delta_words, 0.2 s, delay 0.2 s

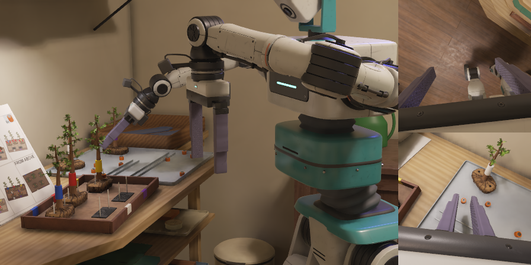R -312 458 2082, -71 71 -3, -4 0 100, 25. L 12 328 1318, 0 100 0, -33 0 94, 128. Base. Camera 559, 0 20 98, 100 2 0

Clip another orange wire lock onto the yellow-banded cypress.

R left 16 up 3 away 46 tipaway 1 cw 14 tipleft 9 L right 0 B500500500
